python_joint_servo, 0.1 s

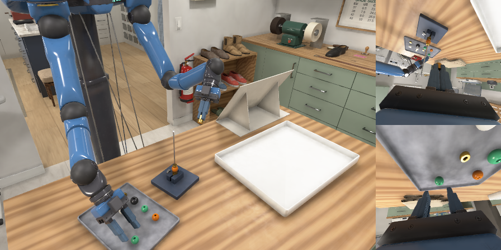R joints 24 34 56 27 -57 -42, 735 -411 60, 66 12 -74, -19 98 0, 42. L joints -4 33 90 43 -96 -50, 653 27 242, 27 -69 -67, 93 36 0, 5. Torso joints 733. Base. Camera 1186 -654 730, -57 64 -52, 75 67 0
right.servo_j([0.414, 0.600, 0.985, 0.467, -0.993, -0.740])
right.gripper.move(0.042)
left.servo_j([-0.068, 0.571, 1.571, 0.743, -1.669, -0.874])
left.gripper.move(0.005)
torso.move(0.733)
base.move(0.000, 0.000, 0.000)

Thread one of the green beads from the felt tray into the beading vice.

right.servo_j([0.413, 0.605, 0.967, 0.505, -0.986, -0.788])
left.gripper.move(0.000)
